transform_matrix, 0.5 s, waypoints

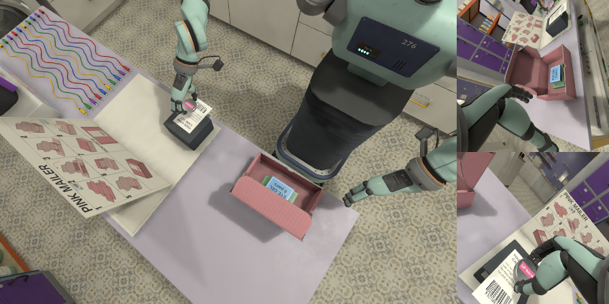R 522 -379 997, 1 0 -100, 100 2 1, 39, tips 13 7 105, 17 58 105, 4 58 105. L 470 150 1034, 12 16 -98, -76 65 2, 81, tips 13 11 103, 18 -89 104, 3 -90 105. Base. Camera 698 -23 1591, -21 -26 -94, -61 79 -9
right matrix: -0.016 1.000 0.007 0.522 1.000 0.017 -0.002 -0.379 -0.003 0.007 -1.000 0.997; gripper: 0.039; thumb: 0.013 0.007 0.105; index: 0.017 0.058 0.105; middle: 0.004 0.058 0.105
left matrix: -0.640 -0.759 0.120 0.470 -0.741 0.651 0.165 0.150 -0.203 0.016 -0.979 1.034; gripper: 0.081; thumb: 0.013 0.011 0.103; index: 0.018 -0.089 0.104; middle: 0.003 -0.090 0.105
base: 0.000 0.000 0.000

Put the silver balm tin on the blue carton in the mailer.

right matrix: -0.048 0.999 0.002 0.494 0.999 0.048 0.014 -0.175 0.014 0.003 -1.000 0.985; gripper: 0.024; thumb: 0.014 0.018 0.104; index: 0.017 0.052 0.104; middle: 0.004 0.055 0.104
left matrix: -0.640 -0.759 0.121 0.470 -0.741 0.651 0.164 0.150 -0.204 0.015 -0.979 1.034; thumb: 0.013 0.010 0.103; index: 0.018 -0.090 0.104; middle: 0.003 -0.089 0.106
